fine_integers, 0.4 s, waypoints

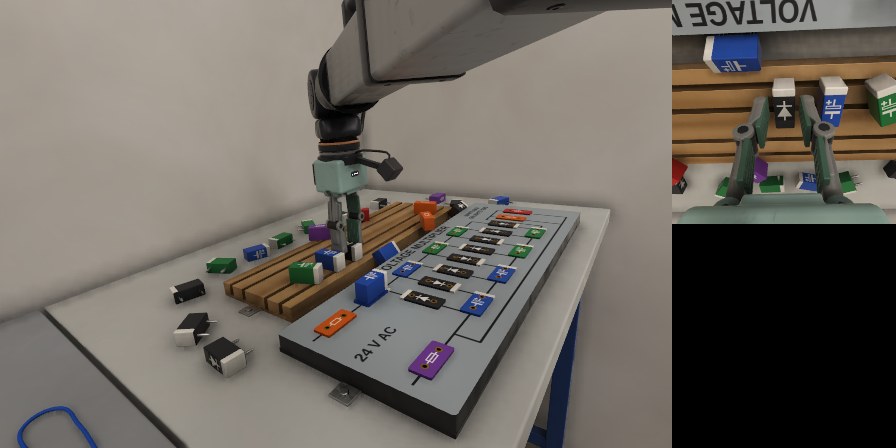R 645 -458 50, 0 0 -100, 0 100 0, 30. Base. Camera 279 -12 256, 63 -72 -30, -77 -63 -9
64481,-45794,4975,45,-31387,11,2984,0,0,0

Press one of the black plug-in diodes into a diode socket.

64485,-45771,3834,45,-31397,24,2984,0,0,0
